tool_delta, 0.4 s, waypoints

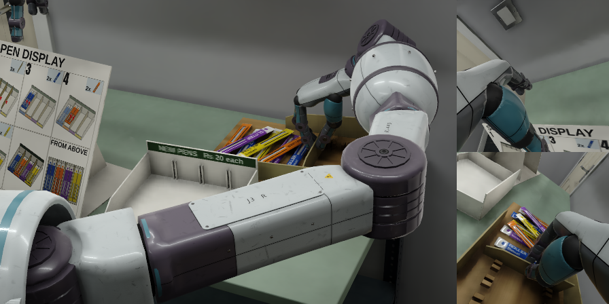R 139 797 1349, -6 100 2, -91 -6 41, 0, tips 22 48 153, 30 66 154, 6 67 154. L -421 531 1417, 0 100 0, -9 0 -100, 119, tips 22 14 152, 30 -130 154, 6 -130 154. Base. Camera 852, -3 52 86, 100 5 0

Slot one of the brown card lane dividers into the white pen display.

R509514422500500500501t502516494i500490496m500495497 B500500500
